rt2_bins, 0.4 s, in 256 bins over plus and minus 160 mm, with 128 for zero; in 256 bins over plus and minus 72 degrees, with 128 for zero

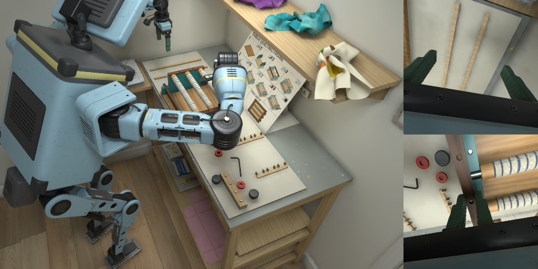R 509 -301 153, -1 0 -100, 34 94 0, 17. L 624 216 171, 0 0 -100, 29 96 0, 110. Base. Camera -256 -940 992, 50 49 -71, 72 -69 3

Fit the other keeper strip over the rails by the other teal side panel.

0 130 135 126 128 128 128 255 128 128 128 128 128 128 1 128 128 128
